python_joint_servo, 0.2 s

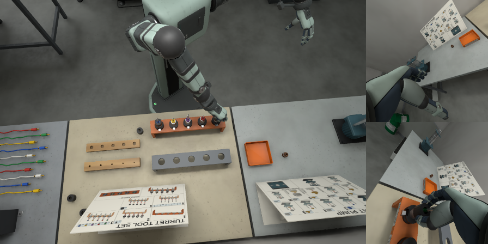R joints 134 4 14 122 -1 21 -24, 472 -94 149, 0 -1 -100, 89 46 -1, 27, tips 13 20 104, 20 58 105, 5 60 105, -8 36 47. L joints 156 -14 -59 124 -56 -11 -15, 430 346 354, 0 0 -100, -100 0 0, 81, tips 13 10 103, 18 -89 104, 3 -89 105, -11 -90 102. Torso joints 760. Base. Camera 664 -446 1087, -27 20 -94, 61 80 0
right.servo_j([2.344, 0.068, 0.252, 2.127, -0.018, 0.360, -0.419])
right.gripper.move(0.027)
right.move_thumb(0.013, 0.020, 0.104)
right.move_index(0.020, 0.058, 0.105)
right.move_middle(0.005, 0.060, 0.105)
right.move_ring(-0.008, 0.036, 0.047)
left.servo_j([2.716, -0.252, -1.030, 2.162, -0.978, -0.191, -0.264])
left.gripper.move(0.081)
left.move_thumb(0.013, 0.010, 0.103)
left.move_index(0.018, -0.089, 0.104)
left.move_middle(0.003, -0.089, 0.105)
left.move_ring(-0.011, -0.090, 0.102)
torso.move(0.760)
base.move(0.000, 0.000, 0.000)

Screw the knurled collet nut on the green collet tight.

right.servo_j([2.313, -0.005, 0.470, 2.138, 0.482, 0.410, 0.220])
right.gripper.move(0.012)
right.move_thumb(0.014, 0.035, 0.100)
right.move_index(0.019, 0.051, 0.103)
right.move_middle(0.005, 0.050, 0.101)
right.move_ring(-0.008, 0.035, 0.048)
left.servo_j([2.715, -0.252, -1.029, 2.164, -0.977, -0.188, -0.264])
torso.move(0.761)
